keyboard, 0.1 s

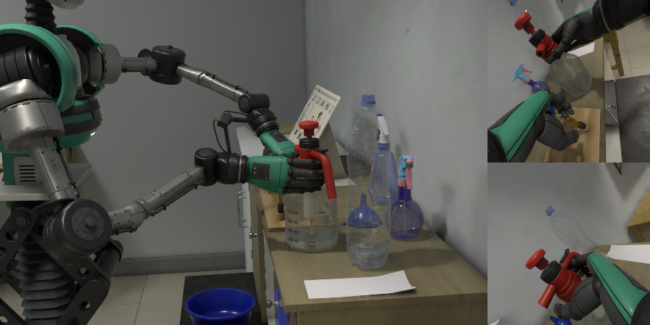R 128 292 1311, 82 14 56, 57 -1 -82, 69, tips 16 6 124, 21 89 125, 4 89 125, -13 90 122, -27 92 108. L 71 378 1465, 0 100 -1, -62 1 79, 29, tips 15 -25 125, 24 -69 125, 6 -69 125, -10 -41 66, -21 -39 60. Base. Camera 1331, -1 21 98, 100 5 0

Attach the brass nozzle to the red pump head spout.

R> x19 thumb -1 -5 0 index 0 -3 0 middle 0 -3 0 ring 0 -2 0 little 0 -2 0 L> f6
